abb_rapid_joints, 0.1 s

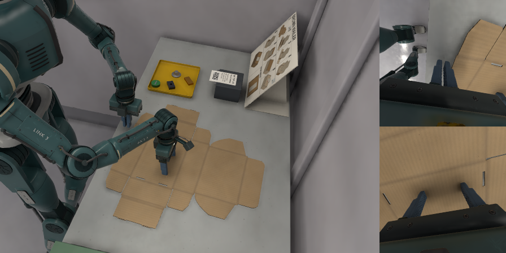R joints 43 6 -60 67 34 -85 59, 492 -34 16, 9 -2 -100, -18 -98 0, 80. L joints 22 33 -60 114 36 -94 143, 310 118 28, 1 -2 -100, 99 -17 1, 6. Torso joints 494. Base. Camera 552 -803 1016, 0 69 -72, 99 9 8
T_ROB_R: MoveAbsJ [42.5,6.4,-59.7,67.3,34.3,-85.4,59.2], vmax, fine, tool0;
T_ROB_R: g_MoveTo 80.0;
T_ROB_L: MoveAbsJ [22.1,33.0,-59.6,114.0,35.9,-94.1,142.6], vmax, fine, tool0;
T_ROB_L: g_MoveTo 5.9;
Set_torso [494.4];
Set_base [0.0,0.0,0.0];

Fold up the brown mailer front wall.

T_ROB_R: MoveAbsJ [41.9,6.3,-60.0,66.2,34.3,-84.3,58.7], vmax, fine, tool0;
T_ROB_L: MoveAbsJ [23.9,28.1,-62.4,110.3,35.4,-95.9,144.1], vmax, fine, tool0;
T_ROB_L: g_MoveTo 0.0;
Set_base [0.1,0.0,0.0];
